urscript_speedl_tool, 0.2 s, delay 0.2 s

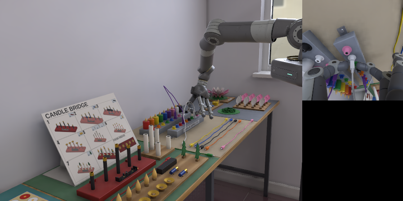R 238 511 1764, -29 93 -23, 52 -5 -85, 19, tips 0 -23 157, 30 116 164, 0 20 160, -30 116 165. Base. Camera 570, -1 23 97, 100 4 0

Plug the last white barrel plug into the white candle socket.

speedl(in_tool([-0.037, 0.001, -0.162, 0.36, 0.07, -0.14]), a=5)
rq_move(223)
set_thumb([0.000, 0.000, 0.000])
set_index([0.000, 0.005, -0.004])
set_middle([0.000, 0.000, 0.000])
set_ring([0.000, 0.000, 0.000])
set_base([0.000, 0.000, 0.00])
